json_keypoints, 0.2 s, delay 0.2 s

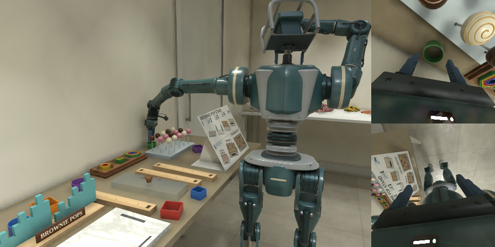R 288 2 501, 0 0 -100, 0 -100 0, 110. L 210 789 66, -3 11 -99, -96 -27 0, 69. Base. Camera -1289 -56 527, 91 37 -21, 37 -93 -2
{"right": {"points": [288.3, 2.1, 621.3, 288.3, 67.2, 501.4, 288.3, -62.8, 501.3]}, "left": {"points": [212.8, 775.5, 185.2, 166.7, 776.6, 65.8, 252.6, 800.5, 66.2]}, "base": [0.0, 0.0, 0.000]}

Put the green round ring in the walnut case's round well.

{"right": {"points": [288.3, 2.2, 621.3, 288.4, 67.3, 501.3, 288.4, -62.7, 501.2]}, "left": {"points": [213.1, 775.4, 165.7, 166.9, 776.6, 46.3, 252.8, 800.4, 46.6]}, "base": [-0.1, 0.0, 0.000]}
